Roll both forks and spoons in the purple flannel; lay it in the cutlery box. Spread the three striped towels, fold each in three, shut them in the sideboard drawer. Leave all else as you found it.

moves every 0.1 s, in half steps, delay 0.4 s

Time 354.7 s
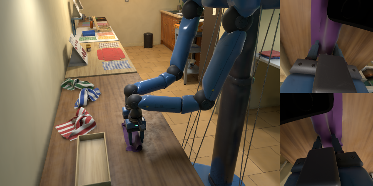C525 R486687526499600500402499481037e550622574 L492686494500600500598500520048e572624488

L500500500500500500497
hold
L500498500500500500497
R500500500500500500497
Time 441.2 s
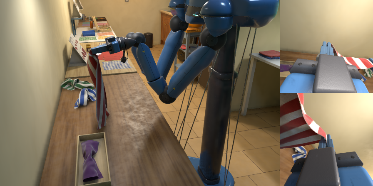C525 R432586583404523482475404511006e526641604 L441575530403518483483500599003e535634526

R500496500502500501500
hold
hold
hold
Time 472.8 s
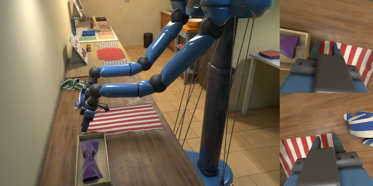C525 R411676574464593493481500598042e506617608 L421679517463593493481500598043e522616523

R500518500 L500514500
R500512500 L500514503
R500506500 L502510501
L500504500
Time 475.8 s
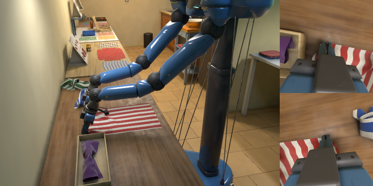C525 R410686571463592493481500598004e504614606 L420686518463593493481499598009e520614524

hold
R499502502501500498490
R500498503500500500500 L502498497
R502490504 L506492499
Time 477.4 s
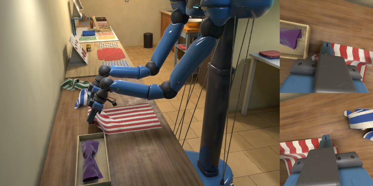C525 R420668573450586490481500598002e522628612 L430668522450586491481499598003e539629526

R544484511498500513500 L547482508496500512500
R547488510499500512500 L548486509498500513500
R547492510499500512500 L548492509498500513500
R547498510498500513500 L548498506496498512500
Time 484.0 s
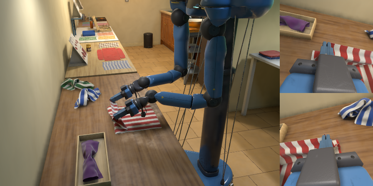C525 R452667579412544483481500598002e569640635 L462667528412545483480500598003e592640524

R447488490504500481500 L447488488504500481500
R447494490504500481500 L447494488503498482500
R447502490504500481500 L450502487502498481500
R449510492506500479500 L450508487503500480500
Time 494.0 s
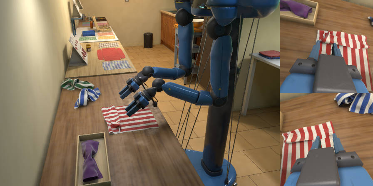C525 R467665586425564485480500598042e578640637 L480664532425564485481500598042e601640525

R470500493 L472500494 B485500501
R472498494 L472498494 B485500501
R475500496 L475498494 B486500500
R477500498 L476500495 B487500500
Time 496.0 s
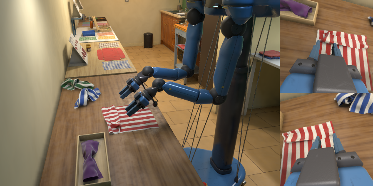C525 R467664586425564485480500598042e581640632 L480664532425564485480500598042e602640532

R454516498506502472500 L449518494506500472500
R457520498506502469500 L451520496506500469500
R462524497504500471500 L455522496504500471500
R464534498505500476500 L460532497505500476500
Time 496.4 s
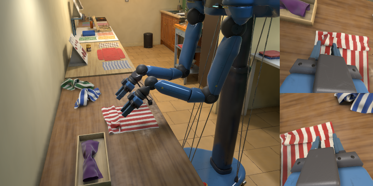C525 R460666585433573487480500598042e572639628 L472666531433573487480499598038e592639533

R467544500504500481500 L465540496504500481500
R477544500504500485500 L477540498504500485500
R491538498502500491500 L491534498502500491500
R498530499501500496500 L498528499501500496500
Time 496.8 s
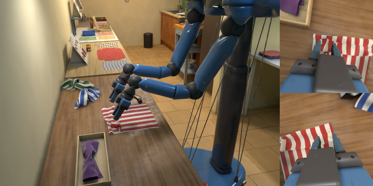C525 R451671585451587490481500598042e554633622 L461671530451587490480500598038e571632533

R502524501 L500524500
R500516500 L502518501
R500512500 L502512501
R500508500 L500508500
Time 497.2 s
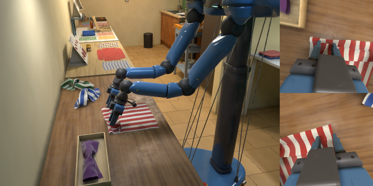C525 R446681585460591492481500598042e545627619 L457680530460591492480500598038e561626532

hold
L500500500
hold
hold
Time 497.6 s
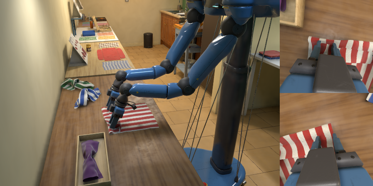C525 R446685585460591492481500598042e544627619 L457684530460591492480500598038e560626532

R500500500500500500496 L500500500500500500496
hold
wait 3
R500500500500500500496 L500498500500500500496
hold
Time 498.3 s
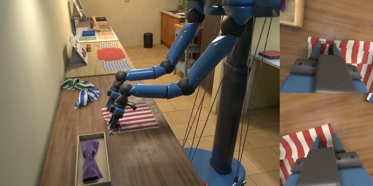C525 R446685585460591492481500598042e544627619 L457684530460591492480500598038e560626532

R500500500500500500496 L500500500500500500496
hold
R501500498500500500496 L500500500500500500496
hold
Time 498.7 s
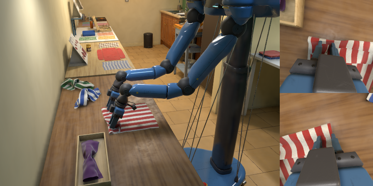C525 R446685585460591493481500598034e544627619 L457684530460591492480500598030e560626532

R500500500500500500496 L502498501500500500496
hold
R500500500500500500496 L500500500500500500496
hold
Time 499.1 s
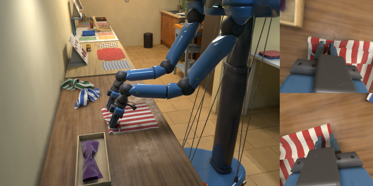C525 R446685585460591493481500598026e544627619 L457684530460591492480500598022e560626532

R500500500500500500496 L500500500500500500496
hold
R500500500500500500496 L500500500500500500497
hold
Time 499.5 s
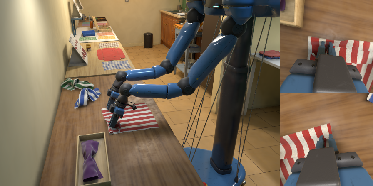C525 R446685585460591493481499598018e544627619 L457684530460591492480500598014e560626532

R500500500498500499497 L500498500500500500497
hold
R502502501500500500497
L501500498500500500505
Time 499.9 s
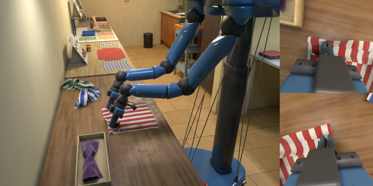C525 R446685585460591493481499598011e544627619 L457684530460591492480500598003e560626532

L501500498
hold
hold
L500500500
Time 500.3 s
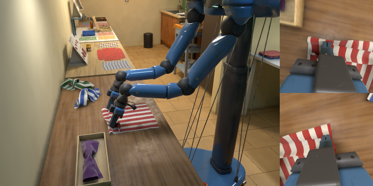C525 R446685585460591492481500598002e544627619 L457684530460591492480500598002e560626532

R500502500
hold
hold
hold
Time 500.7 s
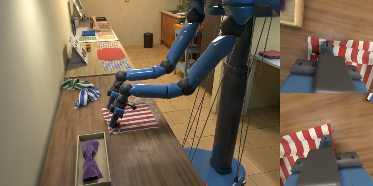C525 R446685585460591492481500598002e544627619 L457684530460591492480500598003e560626532

L499500502
R501502498
hold
R501502496
hold
R502502494
R502502491 L500498503
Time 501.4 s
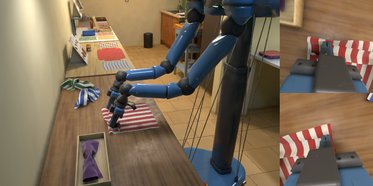C525 R446685585460591492481500598002e544627619 L457684530460591492480500598003e560626533

R502502491
R502502494 L500500500
R501502496
R501502496
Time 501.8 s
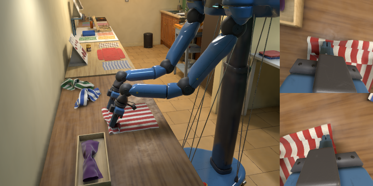C525 R447685584460591492481500598002e544627618 L457684530460591492480500598003e560626533

hold
hold
hold
R501496498499500502500 L500496500499500502490
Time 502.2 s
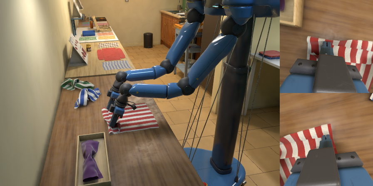C525 R447685583460591492481500598002e544626618 L457684531460591492480500598003e560626533

R501488498 L502490501500500503500
R500476500499500504500 L504480501499500504500
R500462500498500509500 L507470500498500506500
R503454500497500510500 L510462503498500509500
R507452500497500510500 L513456502498500513500
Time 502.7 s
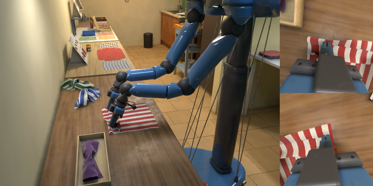C525 R447684582460591492481500598002e544627618 L457683531459591492480500598003e561626533

R512450501498500513500 L518454503498500513500
R519452502496500515500 L522454504498500513500
R526454502496500515500 L525454504496500515500
R532456504498500513500 L529456504496500515500
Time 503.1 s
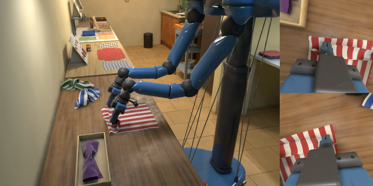C525 R448675582453588491481500598002e548629619 L459675531453588491480500598002e566630533

R534464505498500513500 L532462504498500513500
R535472506498500513500 L535470504498500513500
R538476506499500512500 L538476506497500510500
R542478504498500509500 L541480506497500510500
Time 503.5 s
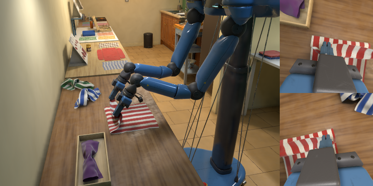C525 R452666583445583489481500598002e555633621 L463666532445582489480500598002e573633533

R545482506498500509500 L544482508498500509500
R547484508498500509500 L547484508498500509500
R548486509498500509500 L550484507498500509500
R550488510498500509500 L550488510498500509500
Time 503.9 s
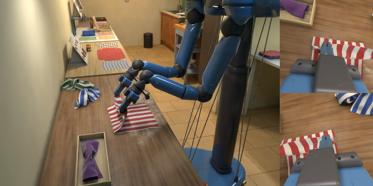C525 R462659584437576488481500598002e567637626 L473659533436576487481500598002e586638533

R548492509498500509500 L548492509497500508500
R547494508498500509500 L547496508498500506500
R548498509 L547498510499500504500
R547502510499500504500 L547500510499500504500
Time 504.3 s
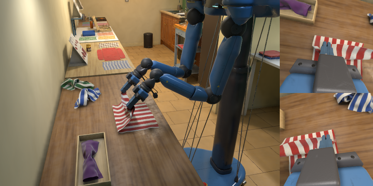C525 R471656586432572487481500598002e576639629 L483656534432572487481500598002e596640533

R547504510 L547504510499500504500
R548504509499498502500 L548504509
R547504510499500504500 L547506510500500503500
R547508510 L547508510499500504500
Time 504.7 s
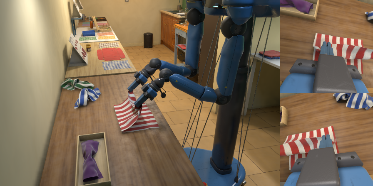C525 R483655588428568486481500598002e589641637 L495655537428568486481500598002e611641531

R547510510499500502500 L547510510
R548512509498498503500 L548510509500500503500
R544514508500500503500 L543512510500500503500
R537512508500500503500 L537512508499500502500
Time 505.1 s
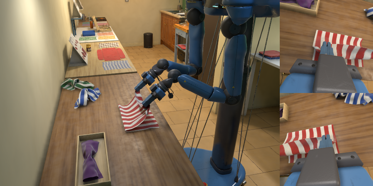C525 R493656590426566486481500598002e597640642 L504656539427567486480500598002e620640529

R524508505 L525510504499500502500
R515506504 L515506504
hold
hold
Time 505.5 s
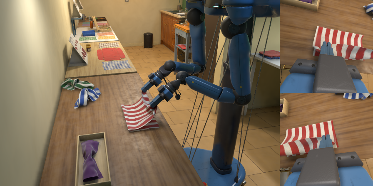C525 R503658592425565485481500598002e605638651 L514658541425565485480500598002e631638524

L500500500
R500500500
hold
hold
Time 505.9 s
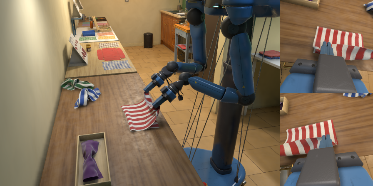C525 R506660593425564485480500598002e608637654 L517660541425564485480500598002e634637521

hold
R509500502 L509500502
R518500503 L519502504
R528502506 L532502507
R536504509 L542502507
R536502509 L541502506
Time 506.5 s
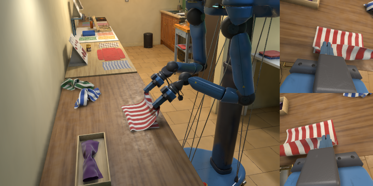C525 R506660593425564485480500598002e608637654 L517660541425565485480500598002e634637521

R528500509 L532500504
R516496509501500498500 L520496500501500498500
R501492508501500496500 L505492496501500496500
R486492502502500491500 L489492494502500491500
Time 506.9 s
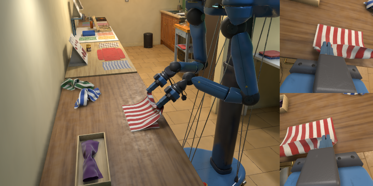C525 R513660594425564485480500598002e612635661 L525660543425564485480500598002e640634515

R474494498502500487500 L476494492501500488500
R464496495502500487500 L464496491502500487500
R459500492504500488500 L459500492502500487500
R460502493503500490500 L460504490501500488500
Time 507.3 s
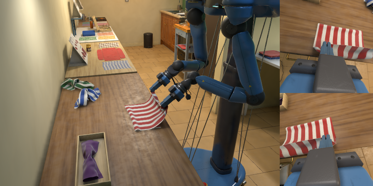C525 R516659596426565485480500598002e613634662 L529659543426566485481500598002e642633514

R462504494503500490500 L462504491503500490500
R465510494503500490500 L466508492503500490500
R465512494503500490500 L466514492500500490500
R465518494503502490500 L466518492500498490500
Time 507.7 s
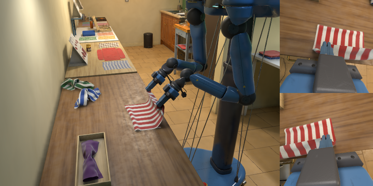C525 R508659595432573487480500598002e607638652 L522659541432573487481500598002e634637522

R468522493502502491500 L468520493503498490500
R468522493502500491500 L468522493503500490500
R469524494503500490500 L468524493502500491500
R469524494503500490500 L470524493502500491500
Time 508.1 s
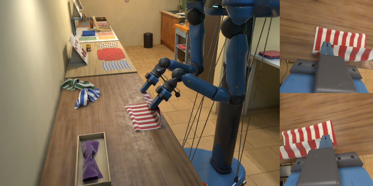C525 R500661593439578488480500598002e599640643 L513661539438578488481500598002e623640528

R469522494502500491500 L470524493502500491500
R471524496502500491500 L470524493502500491500
R471526496503500492500 L472524494502500491500
R474526495503500492500 L474526495502500491500
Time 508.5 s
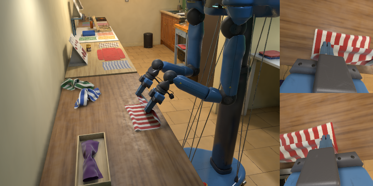C525 R493666592445583489481500598002e590641638 L506666538445583489480500598002e613641530

R476526495502500491500 L475526494502500491500
R476524495500500493500 L478526493500500493500
R480522497502500494500 L481522496499500494500
R487516498 L487514498501500496500
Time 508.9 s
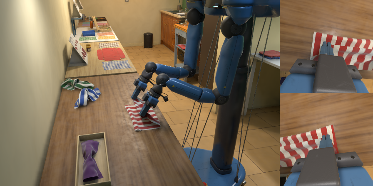C525 R486672590451586490481500598002e583640633 L499672536451586490480500598002e605641532

R493508500501500498500 L494508498
L498504499
R500500500
hold
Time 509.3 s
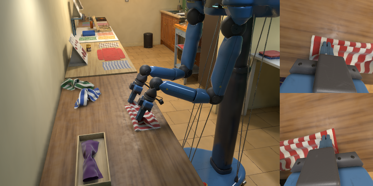C525 R481678589456589491481500598002e576640630 L494678535456589491480500598002e598640532

hold
R497500498 L498500496500500497500
R493500492500500497500 L496500492
R490502490501500496500 L491502488501500496500
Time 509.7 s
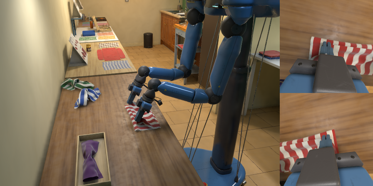C525 R480679589457590492481500598002e575639630 L493679535457590492480500598002e597640532

R487506490501500496500 L488506489501500496500
R488510493 L489510494
R487512498501500498500 L491512498500500497500
R490516503 L492516501
